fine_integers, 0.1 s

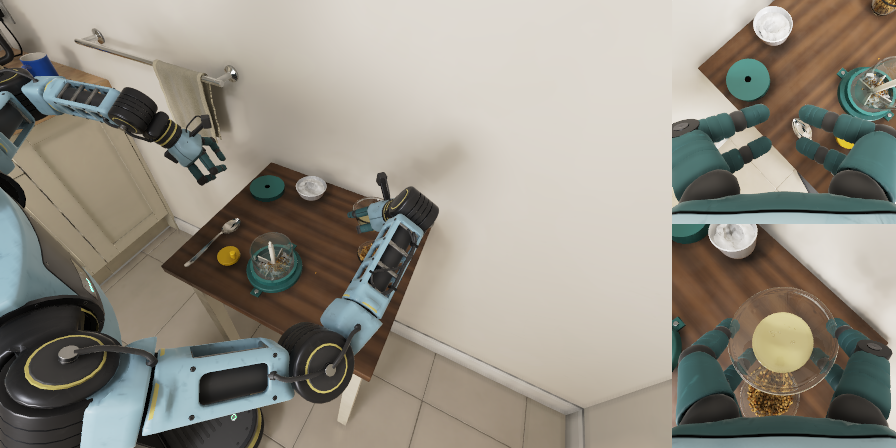R 659 -211 106, 33 56 -76, 88 -47 4, 90, tips 19 -54 132, 19 52 132, -19 38 131, -19 -39 131. L 467 129 170, 51 -29 -81, -50 -87 0, 24, tips 19 20 109, 19 -20 109, -19 -20 109, -19 20 109. Base. Camera 190 -484 679, 51 42 -75, 67 -74 3
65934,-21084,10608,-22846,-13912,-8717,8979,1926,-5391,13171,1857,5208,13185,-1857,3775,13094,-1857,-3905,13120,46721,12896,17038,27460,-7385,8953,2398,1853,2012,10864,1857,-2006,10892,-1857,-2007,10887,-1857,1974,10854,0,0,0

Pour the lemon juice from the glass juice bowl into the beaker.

63101,-20091,11710,-21186,-16049,-7855,7507,1878,-3500,13306,1857,2150,13134,-1857,653,12339,-1857,-681,12367,46713,12910,17041,27460,-7385,8956,2422,1854,1996,10794,1857,-2095,10869,-1857,-1979,10869,-1857,1943,10815,6,-22,-1
